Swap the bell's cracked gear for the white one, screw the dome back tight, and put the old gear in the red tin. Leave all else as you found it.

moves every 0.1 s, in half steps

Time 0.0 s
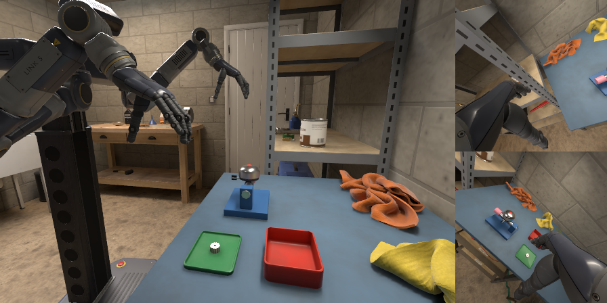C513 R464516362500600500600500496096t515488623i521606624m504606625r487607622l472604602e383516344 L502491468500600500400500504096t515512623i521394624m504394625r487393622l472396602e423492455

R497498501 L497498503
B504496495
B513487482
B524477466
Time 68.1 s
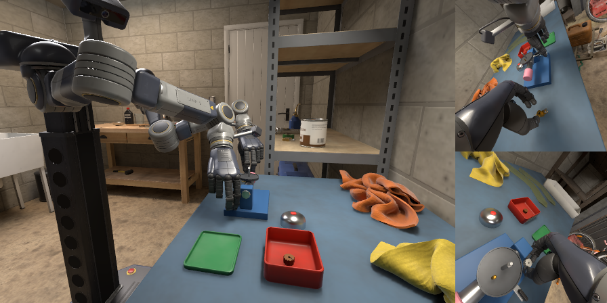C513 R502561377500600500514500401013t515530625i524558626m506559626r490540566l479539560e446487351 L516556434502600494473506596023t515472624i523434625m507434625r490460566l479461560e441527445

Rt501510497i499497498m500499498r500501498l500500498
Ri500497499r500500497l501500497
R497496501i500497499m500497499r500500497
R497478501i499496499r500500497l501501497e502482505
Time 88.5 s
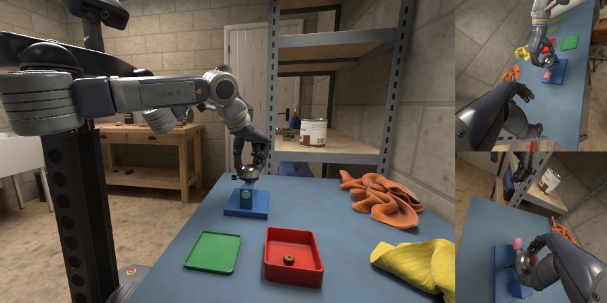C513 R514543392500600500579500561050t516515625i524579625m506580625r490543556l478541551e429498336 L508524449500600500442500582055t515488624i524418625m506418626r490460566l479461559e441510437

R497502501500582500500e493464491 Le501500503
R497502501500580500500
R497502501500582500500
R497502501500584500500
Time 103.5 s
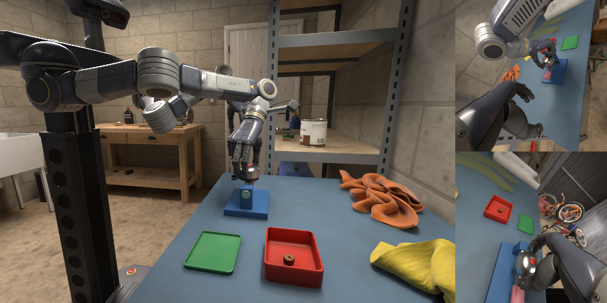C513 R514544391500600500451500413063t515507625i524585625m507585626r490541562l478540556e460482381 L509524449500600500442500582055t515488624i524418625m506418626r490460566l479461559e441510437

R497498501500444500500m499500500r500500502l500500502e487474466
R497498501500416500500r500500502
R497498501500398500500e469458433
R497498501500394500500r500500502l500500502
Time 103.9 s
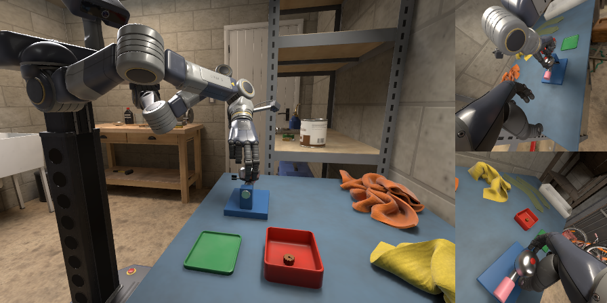C513 R514544391500600499515500401062t515508625i524585625m506585626r490541564l478540558e455475370 L508524449500600500442500582055t515488624i524418625m506418626r490460566l479461559e441510437

R497498501500394500500e454466426
R497498501502394501500r500499501
R497498501502394501500l501499501e439482421
R497498503500394500500
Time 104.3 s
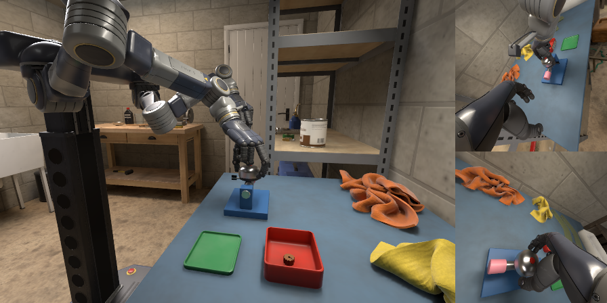C513 R514544391499600499582500442062t515508625i524585625m506585626r490540566l479539559e443469353 L508524449500600500442500582055t515488624i524418625m506418626r490460566l479461559e441510437

R497498503501400498500e440506431
R497498503503410499500
R499498502502418501500
R500500500500424500500e468532465
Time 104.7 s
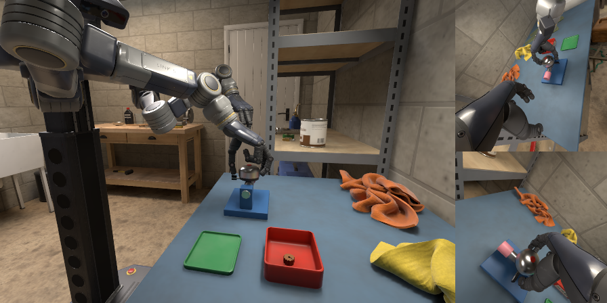C513 R514544391499600499600501506062t515508625i524585625m506585626r490540566l479539560e431472340 L508524449500600500442500582055t515488624i524418625m506418626r490460566l479461559e441510437

R500498500501428498500
R499498502501430498500
R499498502500430500500
R499498502500430500500e510600497 Le502500501
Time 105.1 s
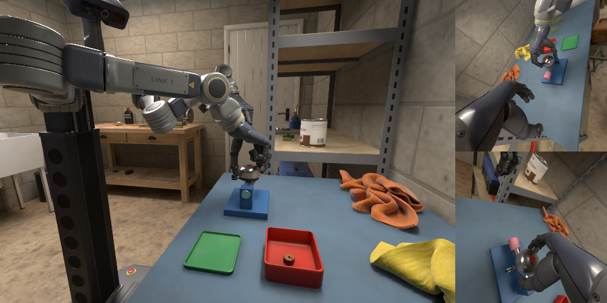C513 R514543391500600500583500556062t515508625i524585625m506585626r490540566l479539560e427483334 L508524449500600500442500582055t515488624i524418625m506418626r490460566l479461559e441510437

R499498502500426500500e522616514
R497502501497416501500e538596535
R497502501498404499500
R499500504500396500500
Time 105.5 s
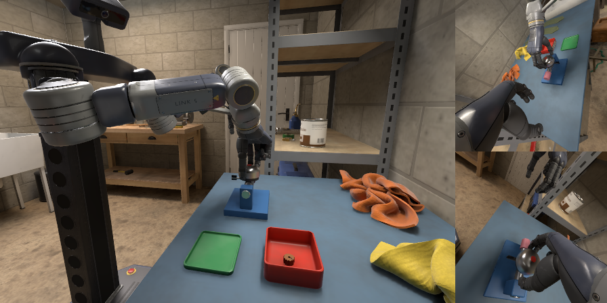C513 R514544391500600500531500595062t515508625i524585625m506585626r490540566l479539560e435502340 L508524449500600501442500582055t515488624i524418625m506418626r490460566l479461559e441510437

R499500504498394499500t500502500i500497500m500497500
R497498503498410499500t500510500i500489500m500489500
R497496503500430500500t499511500i500488500m500489500
R496496501498456499500t500501500i499500500m500500499
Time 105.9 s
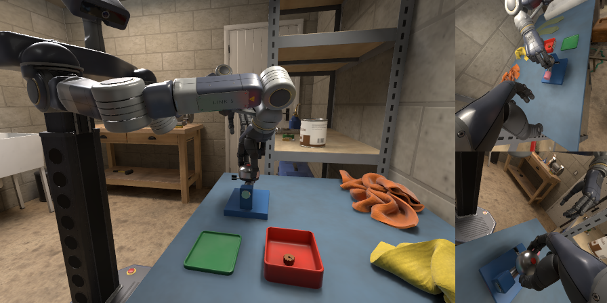C513 R514544392500600501471499596052t516512625i524579626m506579626r490540566l479539560e450499357 L509524449500600500442500582055t515488624i524418625m506418626r490460566l479461559e441510437

R496498499498480499500t500510499i499497500m500497498r500500499l500500499
R497498497498506499500t501523496i499492499m500492497r500500497l500500497e499490496
R498498499498528499500t502529494i499486498m500486497l501500497e484504473
R498498499498560499500r500500497
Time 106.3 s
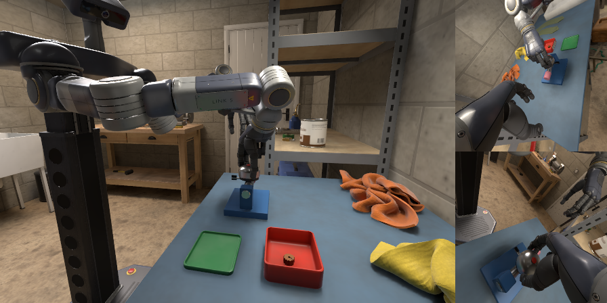C513 R514544392500600499481501598051t515515624i524580626m506581625r491540563l479539557e449498356 L508524449500600500442500582055t515488624i524418625m506418626r490460566l479461559e441510437

R498498499498590499500t503530493i498482497m500482496r500500497l501501497e431528420
R498498499500604500500e421518418
R498498499501606498500r500500497l500500498
R498496499501600498500r500500497l500500498e442492449
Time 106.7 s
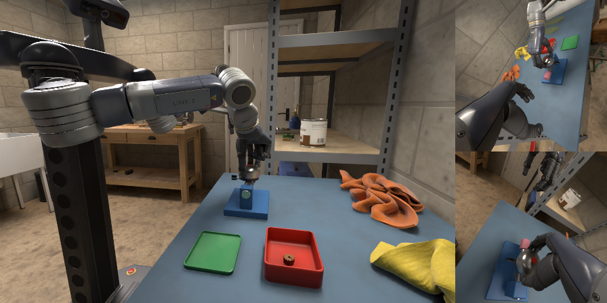C513 R514544392499600500553501585050t515515624i524580626m506580625r491540560l479540554e434503340 L508524449500600500442500582055t515488624i524418625m506418626r490460566l479461559e441510437

R499496497501592498500
R499498497498586499500e473460475
R499498497498584499500r499501498l500501499e488466487
R499496497498584499500
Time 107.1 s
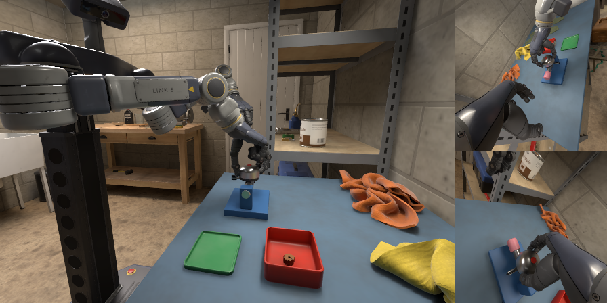C513 R514544392499600500593501536050t516515624i524580626m506580625r490540557l479540552e427496334 L508524449500600500442500582055t515488624i524418625m506418626r490460566l479461559e441510437

R499498497500584500500
R497498497498588499500r500502499l500501499
R497498497498592499500e550476537
R498498499498600499500
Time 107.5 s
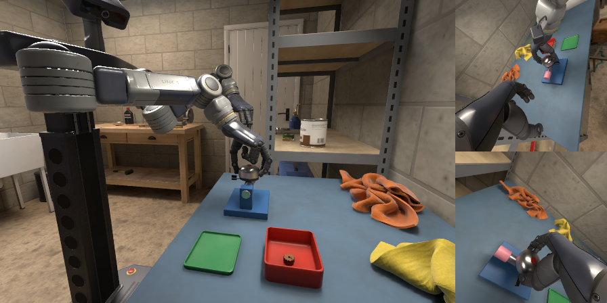C513 R514544392500600501595500470050t517515625i524580626m506580625r490542556l478541551e434491339 L509524449500600500442500582055t515488624i524418625m506418626r490460566l479461559e441510437

R497498497498606499500e571486568
R497498497498608499500
R499496497499610502500e569506586
R496498499499610502500t499531492i499483497m499485496r499501499e563504591
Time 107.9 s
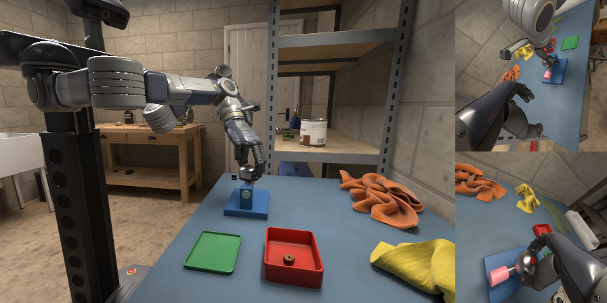C513 R514544392500600501543501410050t517513625i524579626m506578625r490542556l478542551e449490355 L509524449500600500442500582055t515488624i524418625m506418626r490460566l479461559e441510437

R494500498497610501500e551478593 Le502500501
R494498498497608501500e543460594
R496498499498604499500e532460593
R496496499500586500500
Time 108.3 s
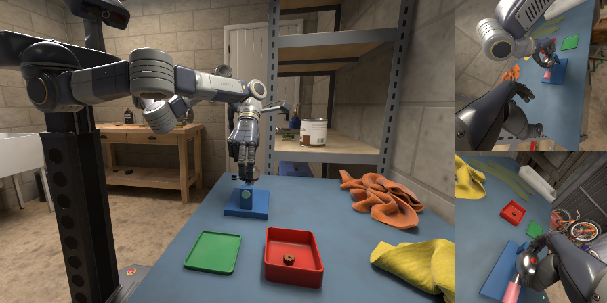C513 R514544392500600499466499406050t515513624i525578625m506578625r489543556l478542551e458484374 L509524449500600500442500582055t515488624i524418625m506418626r490460566l479461559e441510437

R496496499500560500500t500524496i498489499m500489498e514494556
R494496498500534500500t501508499i499496499m500496499
R496496501501514498500t501499500i500501500m500501500e503492516
Rt501498500i501502500m500502500
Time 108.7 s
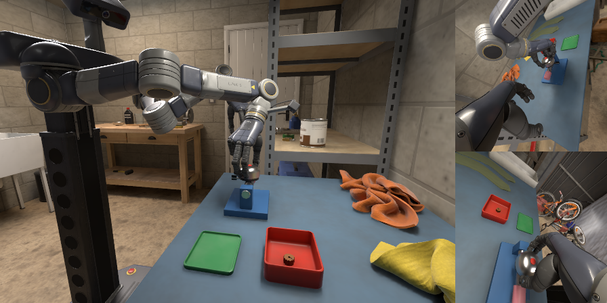C513 R514544392500600500445500416054t515510624i524579625m506579625r489543556l478542551e460483382 L509524449500600500442500582055t515488624i524418625m506418626r490460566l479461559e441510437

Rt501498500i500504500m500503500
Rt501497500i500504500m500504500
R498500499t500496500i499505500m500505500r500498504l500499502
Rt499498500r500499504l501498505
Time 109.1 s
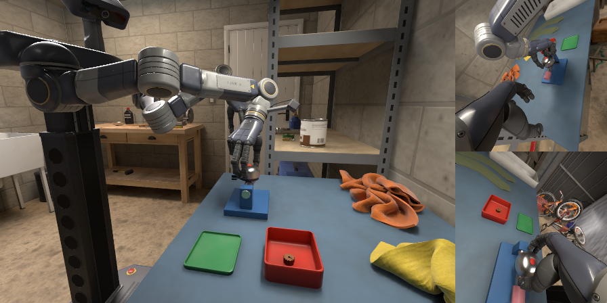C513 R514543391500600500446500416062t516507624i524584625m506584625r490541558l478541552e460482382 L508524449500600500442500582055t515488624i524418625m506418626r490460566l479461559e441510437

R497500501500498500500t499500500r500498507l500499504
R497500501500482500500
R497500501500462500500t500501500r500500504l501498503
R497498501500432500500t500501500r500500502l501499503
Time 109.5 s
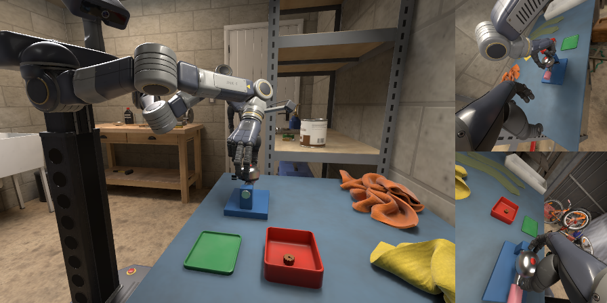C513 R514544391500600500464500407063t515507624i524585625m506585625r490540564l478539557e459481379 L508524449500600500442500582055t515488624i524418625m506418626r490460566l479461559e441510437

R497496501500406500500r500500502l501499503e473458439
R496498501500396500500r500500502
R496498501500394500500e459466426
R497498501500394500500e453470425
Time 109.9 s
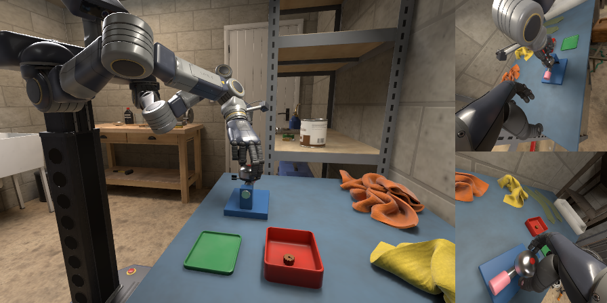C513 R514544391500600500542500409062t515508624i524585625m506585625r490540566l479539559e452472364 L508524449500600500442500582055t515488624i524418625m506418626r490460566l479461559e441510437

R497498501500394500500
R497500503500394500500e437488420
R497500503502394501500
R497498501502404501500e440506436
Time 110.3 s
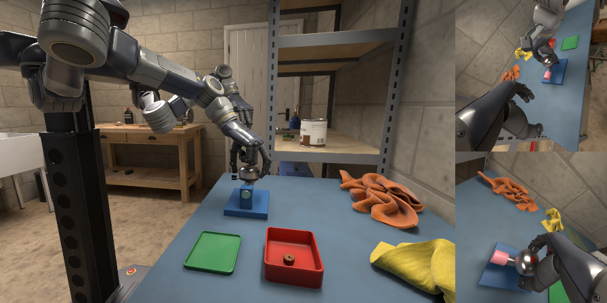C513 R514544391499600499594501466062t515508624i524585625m506585625r490540566l479539559e438469347 L508524449500600500442500582055t515488624i524418625m506418626r490460566l479461559e441510437

R499498502501414498500
R499498502500420500500
R499498502502426501500
R500498500503430499500e480546474
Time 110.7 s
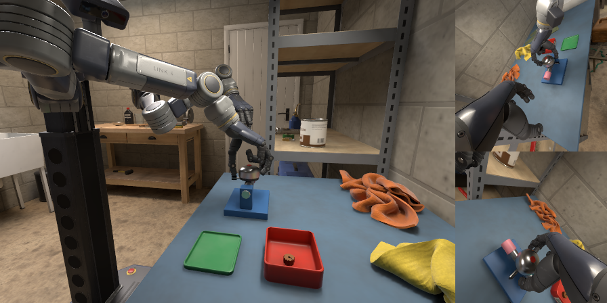C513 R514544391499600500597501525062t515508624i524585625m506585625r490540566l479539559e429475337 L508524449500600500442500582055t515488624i524418625m506418626r490460566l479461559e441510437

R500498500501430498500
R499498502498430499500e503590491
R499500504498428499500e512610502
R499500504500422500500e528604523
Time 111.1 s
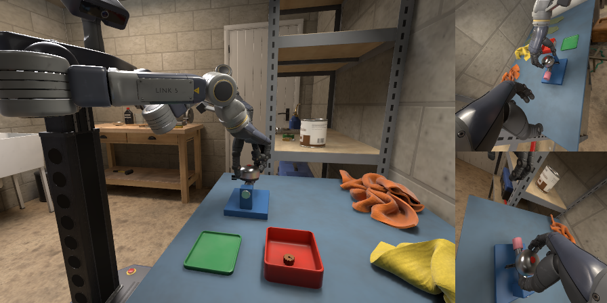C513 R514543391500600500571500571062t515508624i524585625m506585625r490540566l479539559e428492335 L508524449500600501442500582055t515488624i524418625m506418626r490460566l479461559e441510437

R497500501500412500500
R497502501498402499500
R497500501498394499500
R497498503498398499500t500506500i500494500m500494500
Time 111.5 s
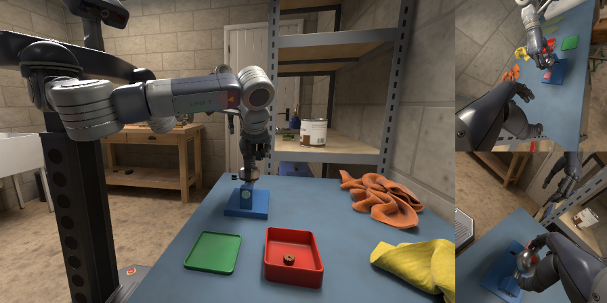C513 R514544391500600500504500600062t515508624i524585625m506585625r490540566l479539559e441501346 L508524449500600501442500582055t515488624i524418625m506418626r490460566l479461559e441510437

R499496504500418500500t500508500i500492500m500491500
R497496503500442500500t500510500i500496500m500496500r500500499l500501500
R496498501498470499500t501518498i499493499m500493498r500500497l500501498
R496498499t502529494i499488498m500489496l501500497
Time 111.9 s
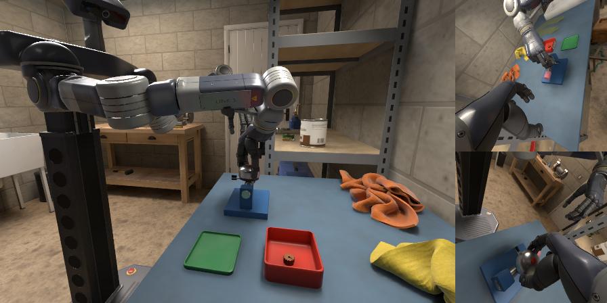C513 R514544392500600500468500595052t515514624i524580625m506580625r490541564l478539558e451498358 L509524449500600500442500582055t515488624i524418625m506418626r490460566l479461559e441510437

Rm500488497r500500497l501501497
Rt502531493i499484498m500484496r500500497l501501498
R497498501498502499500t502530493i499483498m500483496l501501498
R497498501498512499500r500500497l500500498e495496490
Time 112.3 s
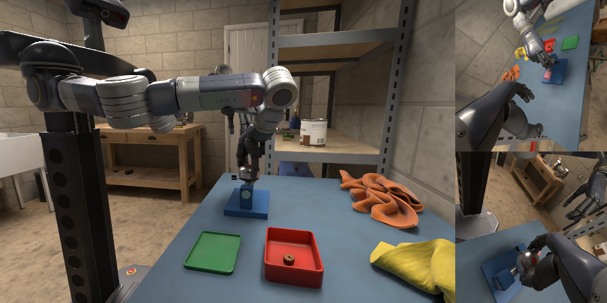C513 R514544392500600500470500595050t515515624i524580625m506580625r490541561l479540555e451498358 L508524449500600500442500582055t515488624i524418625m506418626r490460566l479461559e441510437

R497498501500530500500l500500498
R498498499500564500500
R498498499500594500500r500501497l500501498e428520417
R498498499499606497500
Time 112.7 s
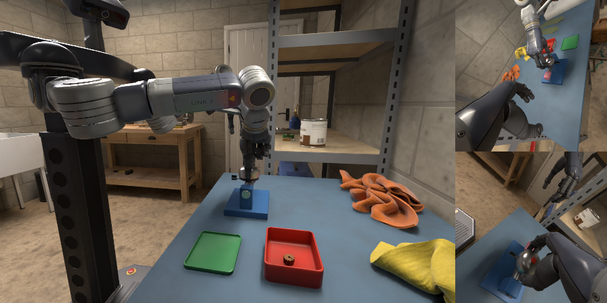C513 R514544392499600499523501597050t515515624i525580626m506580625r490541558l478541552e441500346 L508524449500600500442500582055t515488624i524418625m506418626r490460566l479461559e441510437

R498498499499604497500
R498498499501596498500e448486456
R499498497501588498500i497484497r500501499l500501499
R499498497500584500500e481456482
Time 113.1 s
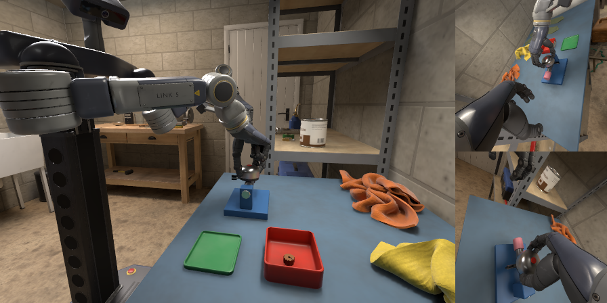C513 R514544392500600500580500560050t515515624i524580625m506580625r490542557l478542551e428498335 L508524449500600500442500582055t515488624i524418625m506418626r490460566l479461559e441510437

R499498497500582500500
R499498497498580499500e509468503
R499498497498582499500
R499498497498584499500
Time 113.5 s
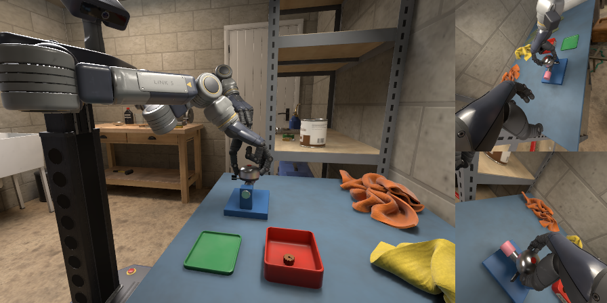C513 R514544392500600501600500503050t516515624i524580625m506580625r490542556l478542551e429490335 L509524449500600500442500582055t515488624i524418625m506418626r490460566l479461559e441510437

R499498497497590501500e550470539
R497498497497598501500
R497498497498592499500
R497498497498570499500e549496552
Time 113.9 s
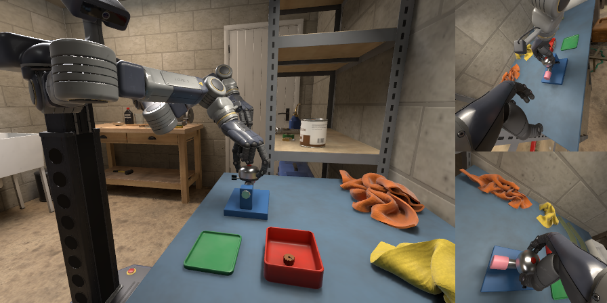C513 R514544392500600501580500440050t517515624i524580625m506580625r490542556l478542551e441487345 L509524449500600500442500582055t515488624i524418625m506418626r490460566l479461559e441510437

R497498497497552501500
R495498496497546501500
R495498496497546501500
R497498497499546502500
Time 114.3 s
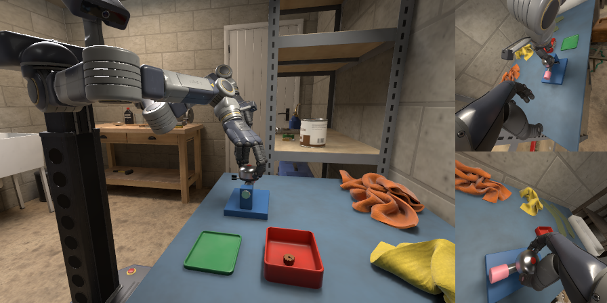C513 R514544392500600500555500416050t517515625i524579625m506580625r490542556l478542551e448487353 L509525449500600500442500582055t515488624i524418625m506418626r490460566l479461559e441510437

R495498496499544502500e526502539
R495498496498544499500
R495498496498546499500
R495498496499548502500e523502542
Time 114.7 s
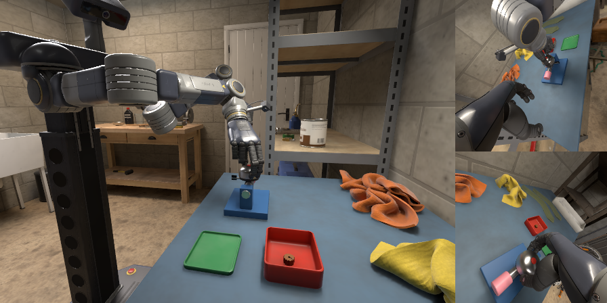C513 R515544392501600500525500403050t514514624i524579625m507580625r490542556l478542551e453488361 L509524449500600500442500582055t515488624i524418625m506418626r490460566l479461559e441510437

R492498497499546502500e518486538
R492498497499546502500e517478540
R492498497499540502500e514478537
R492498497499524502500e508484524
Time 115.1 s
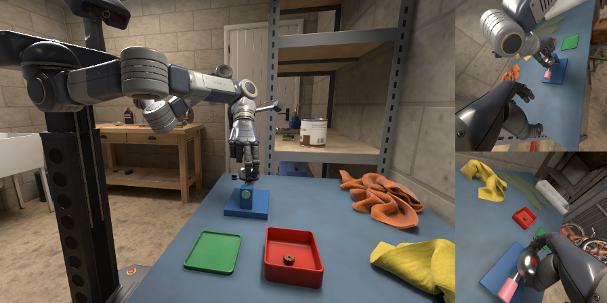C513 R515544392501600500496500400050t510514624i525578625m507580625r490542556l478542551e456484369 L509525449500600500442500582055t515488624i524418625m506418626r490460566l479461559e441510437

R490496498499514502500t509532492i498487498m499485496r500501499e505494515
R496498501500498500500e500508500
Rt511532492i497487498m498484496e499508497
hold
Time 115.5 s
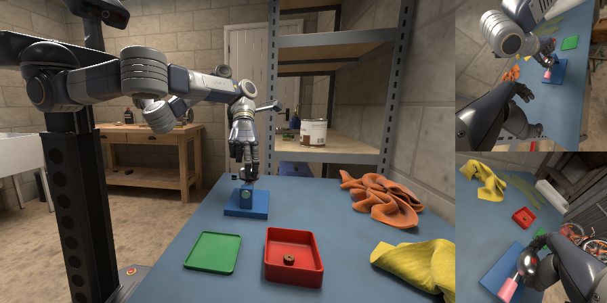C513 R515544392501600500497500400050t512514624i525578625m507580625r490543556l478542551e456484369 L508524449500600500442500582055t515488624i524418625m506418626r490460566l479461559e441510437

R498498499500502500500t511532493
L499500502
R496498499t507520497i498492499m499490498 Lt500503500i500497500m500498500
R496498499499500502500t501503500i500499500m500498500
R496498499501498503500t500499500i500501500m500501500 Lt500505500i500495500m500495500
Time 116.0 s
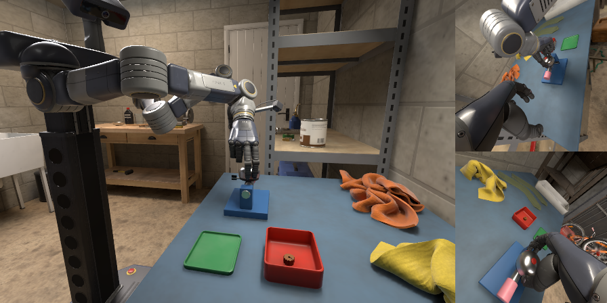C513 R515544392501600500498500400051t512513624i525578625m507580625r490543556l478542551e456484369 L509525449500600500442500582059t515490624i524416625m506417626r490460566l479461559e441510437

R497498501502496501500t500498500i500503500m500503500
R497492501500496500500t500498500i500504500m500504500 Lt500505500i500495500m500495500
R497472501t501494500i500506500m500506500r500499501l500499501
R496450501500498500500t502492500i500508500m500508500r500499502l500500503e497462503 Lt500505500i500495500m500495500
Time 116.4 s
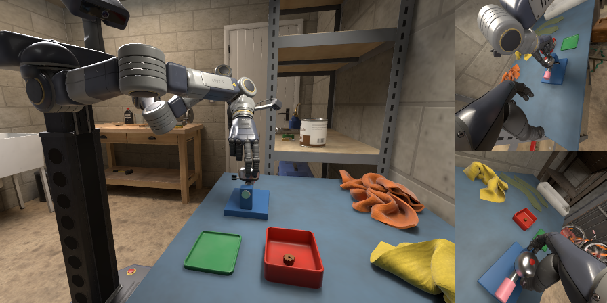C513 R515541391500600500501500400060t512509624i525583625m507584625r490543556l478542551e456483368 L508525449500600500442500582069t515495625i524411625m506411626r490460566l479461559e441510437

R492434499500492500500t503486500i499514500m500515500r500498506l501498505e489434500
R484430492500480500500t502485500i499516500m499517500r500499504l501497504e477434481 Lt500505500i500495500m500495500
R472442483500462500500i499512500m499510500l501498504e462448452
R461454473500446500500t501496500r500500502l500499504e445456429 Lt500505500i500495500m500495500
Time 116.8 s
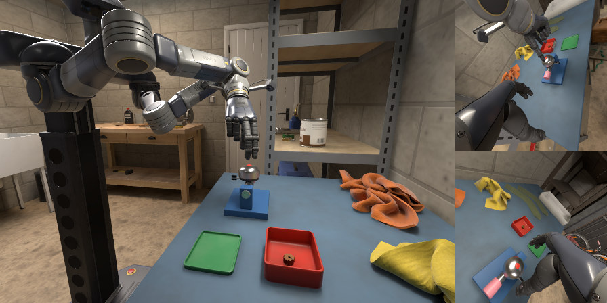C513 R511528390500600500517500401094t514492624i524601625m506602626r490541561l479539556e450469363 L508525449500600500442500582080t515501625i524406626m506406626r490460566l479461559e441510437

R450460467500432500500l500500503e431480409
R445464465499426502500r500500502e424524394 Lt500505500i500495500m500495500
R445464465502424501500r500500502e418556396 Li500497500
R448466466500428500500e414558409 Lt500504500i500497500m500496500
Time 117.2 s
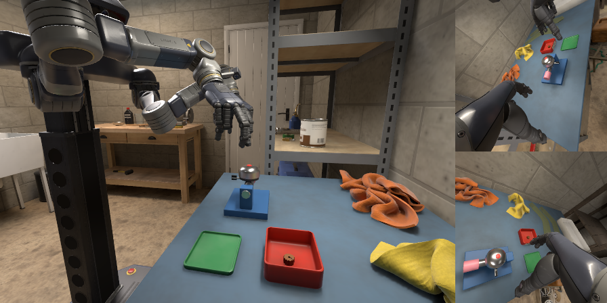C513 R500520382500600500565500424095t515492624i524602625m506602625r490541563l478539559e433472341 L508524449500600500442500582091t515506625i524400625m506401626r490460566l479461559e441510437

R454470468500436500500r500500502e419554430
R462476476500446500500
R473482486500462500500r500500502
R484488492499478502500r500499501
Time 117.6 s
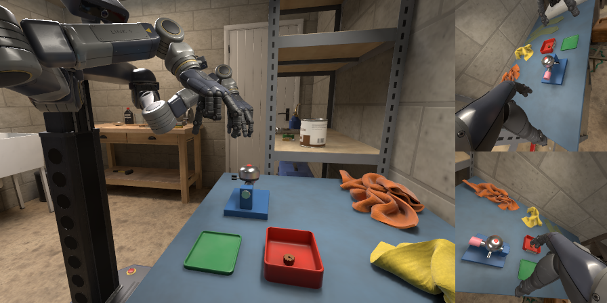C513 R492514376501600500590500456095t515492624i524602626m506602625r490541565l478539559e417480329 L508524449500600500442500582095t515508624i524398625m506398626r490460566l479461559e441510437

R492496499499490502500
hold
hold
R497498501
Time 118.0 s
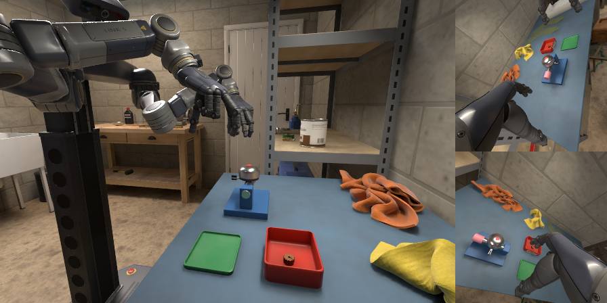C513 R491514376500600500592500461095t515492624i524602626m506602625r490540566l478539559e416481329 L509525449500600500442500582095t515508624i524398625m506398626r490460566l479461559e441510437

hold
hold
hold
hold
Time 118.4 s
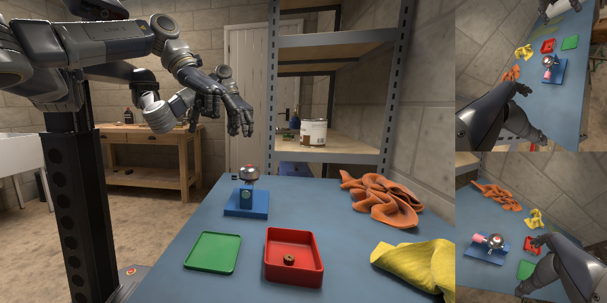C513 R491514375500600500592500460095t515492624i524602626m506602625r490540566l478539559e416481329 L508525449500600501442500582095t515508624i524398625m506398626r490460566l479461559e441510437

hold
hold
hold
hold
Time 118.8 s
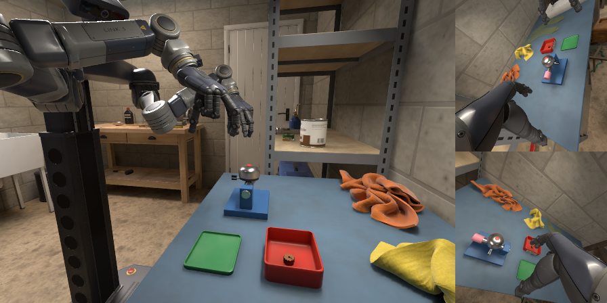C513 R491514375500600500592500460095t515492624i524602626m506602625r490540566l478539559e416481329 L508525449500600501442500582095t515508624i524398625m506398626r490460566l479461559e441510437

done
